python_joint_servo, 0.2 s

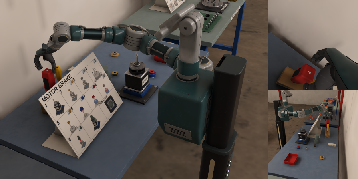R joints 97 15 -82 60 66 -73 43, 732 0 993, 0 1 -100, 100 6 0, 64, tips 15 8 124, 24 86 125, 7 87 126, -10 40 66, -21 39 59. Torso joints 580. Base. Camera -279 973 1803, 40 -71 -57, -88 -48 -2
arm.servo_j([1.697, 0.255, -1.439, 1.043, 1.160, -1.282, 0.758])
arm.gripper.move(0.064)
arm.move_thumb(0.015, 0.008, 0.124)
arm.move_index(0.024, 0.086, 0.125)
arm.move_middle(0.007, 0.087, 0.126)
arm.move_ring(-0.010, 0.040, 0.066)
arm.move_little(-0.021, 0.039, 0.059)
torso.move(0.580)
base.move(0.000, 0.000, 0.000)

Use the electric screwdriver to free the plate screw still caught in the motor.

arm.servo_j([1.656, 0.268, -1.448, 1.073, 1.128, -1.258, 0.789])
arm.gripper.move(0.056)
arm.move_thumb(0.015, 0.012, 0.124)
arm.move_index(0.023, 0.084, 0.125)
arm.move_middle(0.007, 0.085, 0.125)
